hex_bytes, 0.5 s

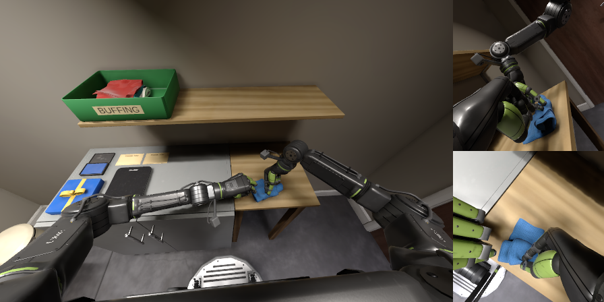R 177 596 304, -14 77 -62, -17 60 78, 0, tips 15 39 125, 18 52 126, 6 45 63, -10 43 55, -22 42 50. L 108 562 284, 65 73 20, -70 68 -21, 0, tips 21 -44 80, 17 -48 124, 6 -43 74, -10 -40 66, -22 -38 60. Base. Camera 1440, 0 75 67, 100 0 0

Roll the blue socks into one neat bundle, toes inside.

8298AD7BD61672E745FFF800800800800800800800800800800800800800800800800800800800800800FFF800800800800800800800800800800800800800800800800800800
